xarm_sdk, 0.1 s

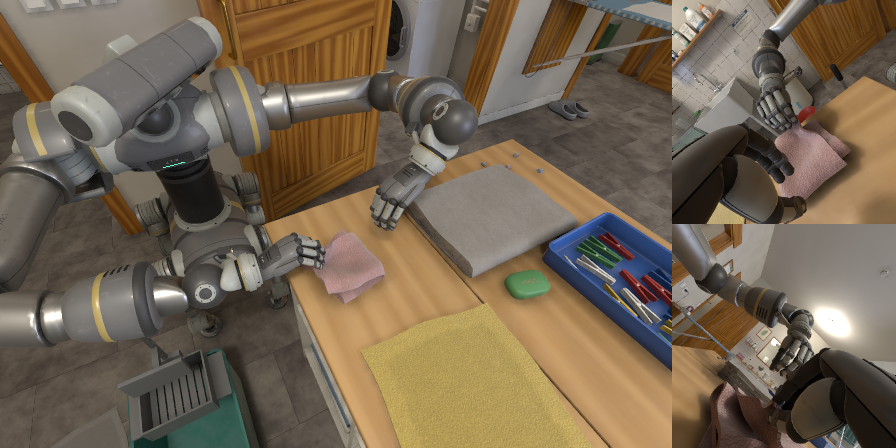R 626 196 60, 4 78 -63, 2 63 78, 0, tips 13 33 104, 18 44 105, 3 45 106, -10 40 103, -23 41 91. L 635 343 105, 1 -9 -100, -15 98 -9, 22, tips 13 -22 105, 17 -57 105, 4 -57 105, -11 -57 102, -23 -58 92. Camera 982 64 563, -60 30 -74, 44 90 0
right.set_servo_cartesian([625.8, 195.7, 60.1, 128.9, 0.3, 177.6])
right.set_gripper_position(0)
right.move_thumb(12.9, 32.9, 103.6)
right.move_index(17.6, 43.8, 104.5)
right.move_middle(3.1, 45.4, 105.6)
right.move_ring(-10.4, 39.9, 102.6)
right.move_little(-23.0, 41.2, 91.4)
left.set_servo_cartesian([634.8, 343.5, 105.5, -174.9, -0.1, -171.2])
left.set_gripper_position(233)
left.move_thumb(12.8, -22.0, 104.7)
left.move_index(17.4, -56.5, 105.5)
left.move_middle(3.6, -57.0, 105.5)
left.move_ring(-10.9, -57.2, 102.4)
left.move_little(-23.1, -58.5, 91.6)

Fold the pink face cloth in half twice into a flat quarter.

right.set_servo_cartesian([621.4, 192.9, 55.3, 128.0, 0.3, 177.7])
right.move_thumb(14.6, 45.3, 98.7)
right.move_index(17.0, 37.2, 101.8)
right.move_middle(3.6, 39.5, 102.8)
right.move_ring(-10.4, 40.4, 102.5)
left.set_servo_cartesian([635.0, 343.5, 105.1, -174.9, -0.2, -171.2])
left.move_thumb(12.7, -21.6, 104.1)
left.move_ring(-10.8, -57.2, 102.4)
